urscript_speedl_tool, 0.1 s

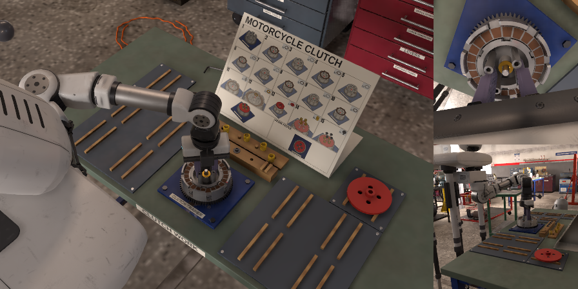R -23 963 736, 0 100 0, 99 0 12, 31. Base. Camera 1026, 0 76 65, 100 0 0

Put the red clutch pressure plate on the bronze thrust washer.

speedl(in_tool([0.002, 0.000, -0.067, 0.00, 0.00, 0.00]), a=5)
rq_move(172)
set_base([0.000, 0.000, 0.00])
